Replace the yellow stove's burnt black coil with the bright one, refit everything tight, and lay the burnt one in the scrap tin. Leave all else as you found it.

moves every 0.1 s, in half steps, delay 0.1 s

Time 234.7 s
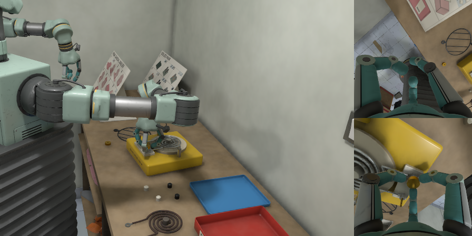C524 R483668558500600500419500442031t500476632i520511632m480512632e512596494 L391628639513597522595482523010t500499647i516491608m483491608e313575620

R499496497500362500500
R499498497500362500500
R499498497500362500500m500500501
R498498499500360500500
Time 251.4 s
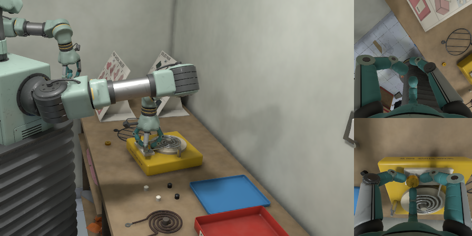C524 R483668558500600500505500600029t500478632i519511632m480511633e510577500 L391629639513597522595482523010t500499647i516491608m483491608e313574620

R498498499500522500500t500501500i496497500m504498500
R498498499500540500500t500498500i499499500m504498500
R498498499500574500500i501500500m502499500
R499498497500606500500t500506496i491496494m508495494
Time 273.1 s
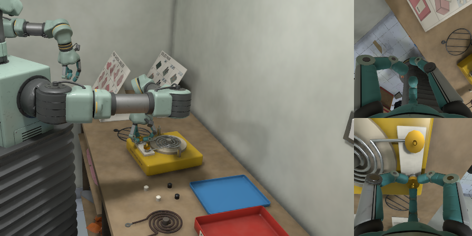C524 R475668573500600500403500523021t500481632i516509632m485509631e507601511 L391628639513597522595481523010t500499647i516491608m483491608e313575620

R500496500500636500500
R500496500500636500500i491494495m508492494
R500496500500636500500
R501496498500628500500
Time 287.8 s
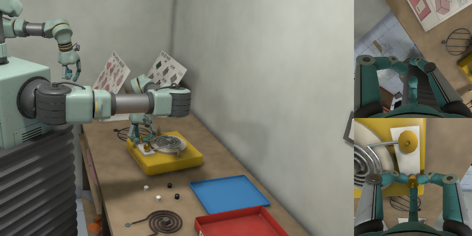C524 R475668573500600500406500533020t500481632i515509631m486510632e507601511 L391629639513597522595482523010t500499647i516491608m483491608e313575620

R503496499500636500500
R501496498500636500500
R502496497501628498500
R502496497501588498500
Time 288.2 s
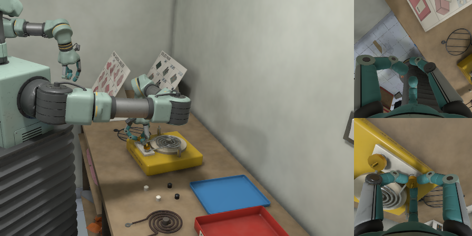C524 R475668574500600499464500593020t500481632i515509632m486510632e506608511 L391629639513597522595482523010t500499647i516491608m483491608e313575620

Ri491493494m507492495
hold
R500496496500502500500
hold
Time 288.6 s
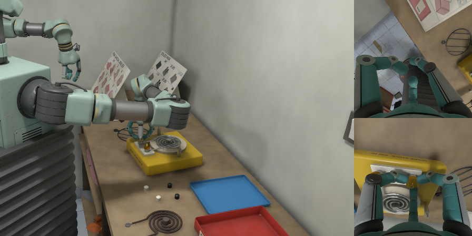C524 R475668574500600500491500600020t500481632i515509632m485510632e506609511 L391629639513597522595482523010t500499647i516491608m483491608e313575620

hold
R500496496500494500500t500505497i493495495m506494495
R500494496500484500500t500502499i497498499m502498499
R500494496500444500500t500499500i501500500m499500500
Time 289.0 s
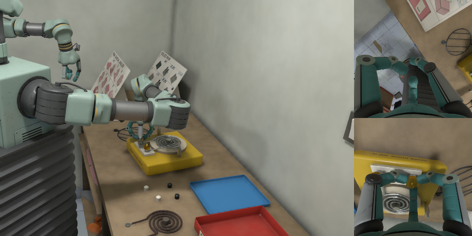C524 R475668574500600500490500600020t500481632i515509632m485510632e506609511 L391629639513597522595482523010t500499647i516491608m483491608e313575620

R500494496500400500500t500498500i502501500m498501500
R502496497500370500500t500497500i503501500m498502500
R499496497500360500500t500496499i503500499m497502499
R499498497500360500500t500497500
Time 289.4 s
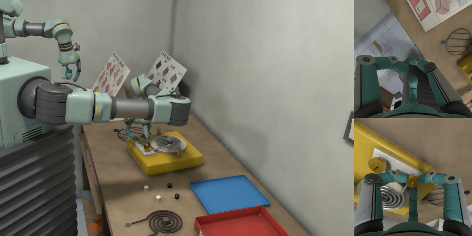C524 R475668573500600500435500576026t500478632i518511633m483511632e507604511 L391629639513597522595482523010t500499647i516491608m483491608e313575620

R498498499500360500500t500499500i501500499
R498498499500362500500i502501500m498500500
R498496499500362500500
R499496497500362500500m499500501
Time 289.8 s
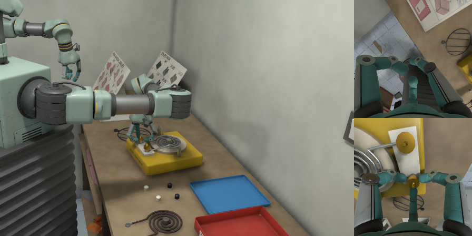C524 R475668573500600500400500498030t500476632i519511632m481512632e507598511 L391629639513597522595482523010t500499647i516491608m483491608e313575620

R499496497500360500500i501501501m499500501e498466511
R499498497500360500500
R498498499500362500500
R499498497500362500500
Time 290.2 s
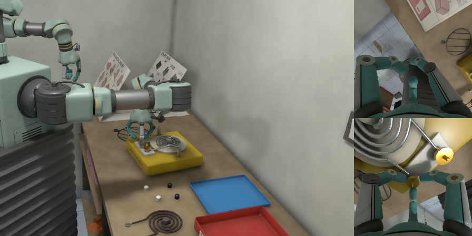C524 R475668573500600500439500421031t500476632i521512633m480512633e507592512 L391628639513597522595482523010t500499647i516491608m483491608e313575620

R499498497500362500500
R498496499500360500500
R498498499500360500500t500500501
R498496499500362500500
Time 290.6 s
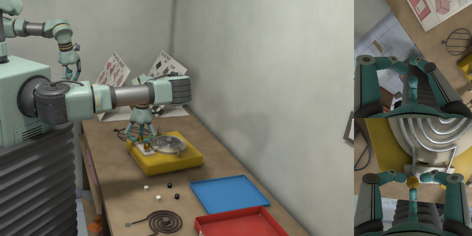C524 R475668573500600500522500402032t500476632i521512633m480512633e506588514 L391629639513597522595482523010t500499647i516491608m483491608e313575620

R499496497500362500500
R499496497500362500500
R499498497500360500500
R499498497500360500500
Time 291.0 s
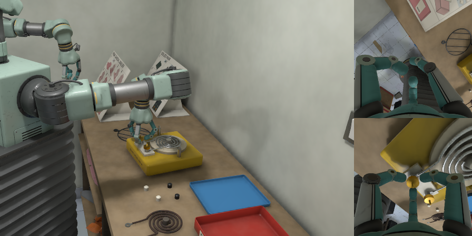C524 R475668573500600500589500455032t500476633i521512633m480512633e505584515 L391629639513597522595482523010t500499647i516491608m483491608e313575620

R499498497500362500500
R498498499500362500500
R498498499500362500500
R499496497500360500500
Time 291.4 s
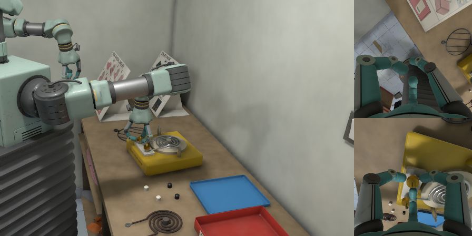C524 R475668573500600500592500540032t500476633i521512633m480512633e504580516 L391629639513597522595482523010t500499647i516491608m483491608e313575620

R501496498500360500500
R499496497500362500500
R498498499500370500500e490482513
R498498499500410500500
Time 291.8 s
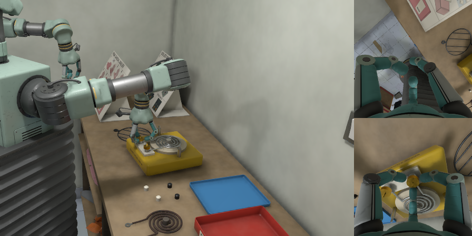C524 R475668573500600500527500596032t500476633i521512633m480512633e503577517 L391629639513597522595482523010t500499647i516491608m483491608e313575620

R500498500500456500500
R499498497
hold
hold
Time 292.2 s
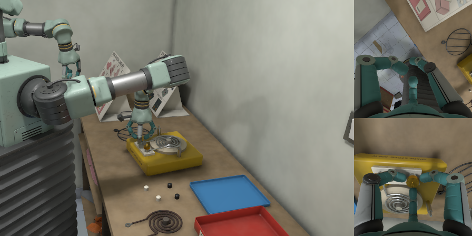C524 R475668573500600500498500600032t500476633i521512633m480512633e503576517 L391629639513597522595482523010t500499647i516491608m483491608e313575620

hold
R499498497500504500500t500504500i496498500m504498500
R498498499500510500500t500505500i496497500m504497500
R498498499500522500500t500505500i496497500m504497500
R498498499500540500500t500504500i496497500m504497500
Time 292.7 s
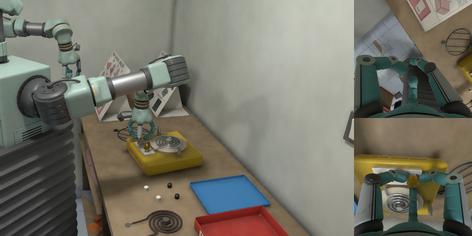C524 R475668573500600500502500600025t500480633i518510633m482510633e503576517 L391629639513597522595482523010t500499647i516491608m483491608e313575620

R499498497500574500500t500499500i499500500m505497500
R499498497500606500500t500502497i495498497m504497497
R498500499500628500500t500510493i486493490m513493490
R498500499500634500500t500514491i482490486m516490486
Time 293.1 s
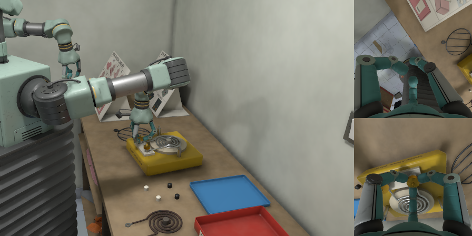C524 R475668573500600500550500587022t500480633i517509633m485509633e504579516 L391629639513597522595482523010t500499647i516491608m483491608e313575620

R498496499500636500500t500514491i481490485m518490485
R499496497501636498500t500515490i479490484m519488483
R499496497501636498500t500516489i478489482m521487481
R499494497501636498500i478490482
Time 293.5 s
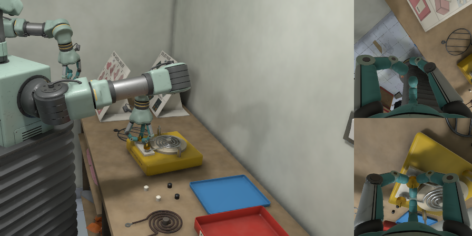C524 R475669573500600500598500519019t500482631i516507631m485509631e505582515 L391629639513597522595482523010t500499647i516491608m483491608e313575620

R499494497502636501500
R498494499502636501500
R498494499500636500500e502518501
R498494499500636500500
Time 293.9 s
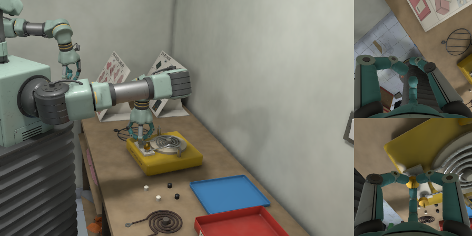C524 R475669573500600500578500437019t500482631i516507631m485509631e506586514 L391629639513597522595482523010t500499647i516491608m483491608e313575620

R498494499500636500500
R500494500501636498500
R501494498500636500500
R500494500500636500500
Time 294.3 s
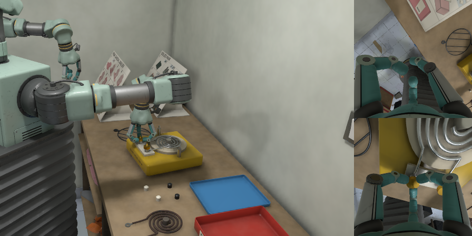C524 R475669573500600500503500400019t500482631i516507631m485509631e506590513 L391629639513597522595482523010t500499647i516491608m483491608e313575620

R498494499500636500500
R498494499500636500500t500515490i477491482m520485481
R499494497500636500500
R501494498500636500500e499520502
